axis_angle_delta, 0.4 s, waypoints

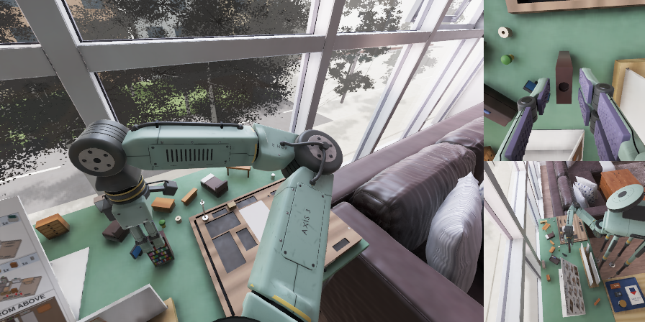R 498 191 129, 0 0 -100, -93 -37 0, 36. Base. Head -4 37. Camera 243 -6 530, 80 -6 -60, -7 -100 0

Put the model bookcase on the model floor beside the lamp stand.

position: 0.0 0.0 -1.9; rotation: 0.81 -0.39 -0.43 0.1
base: 0.0 0.0 0.0
